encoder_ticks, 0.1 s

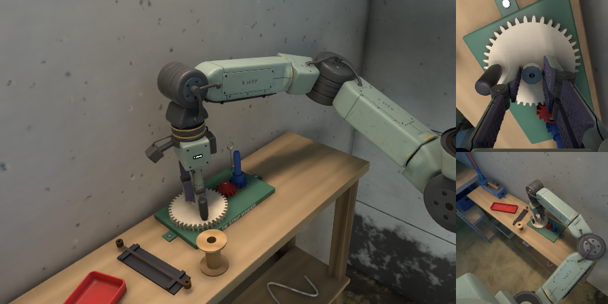R joints 14 110 -77 93 -69 101 15, 638 294 56, 0 0 -100, 92 -38 0, 27. Torso joints 535. Camera 121 677 552, 62 -58 -53, -71 -71 -6
2212,3296,1168,3105,1260,3195,2220,27,535

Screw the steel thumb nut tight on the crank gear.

2203,3269,1192,3105,1232,3224,1924,27,535
